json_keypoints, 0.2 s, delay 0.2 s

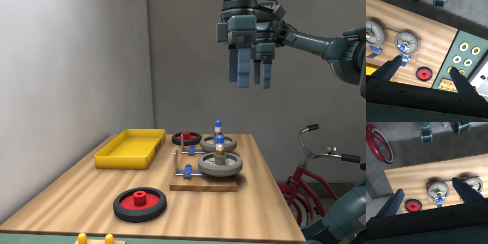R 369 -188 1043, 0 0 -100, 0 100 0, 110. L 497 115 1084, 0 0 -100, 0 100 0, 110. Base. Camera 598 699 1137, 3 -97 -24, -100 -2 -3
{"right": {"points": [368.7, -187.4, 1163.2, 369.1, -252.6, 1043.3, 369.1, -122.6, 1043.2]}, "left": {"points": [496.3, 114.7, 1203.9, 496.8, 179.5, 1083.8, 496.9, 49.5, 1084.0]}, "base": [0.0, 0.0, 0.000]}

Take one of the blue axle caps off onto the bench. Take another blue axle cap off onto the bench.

{"right": {"points": [371.4, -188.2, 1162.0, 371.4, -253.2, 1042.0, 371.4, -123.2, 1042.0]}, "left": {"points": [499.1, 114.0, 1202.4, 499.1, 179.0, 1082.4, 499.1, 49.0, 1082.4]}, "base": [95.6, -21.8, -0.040]}
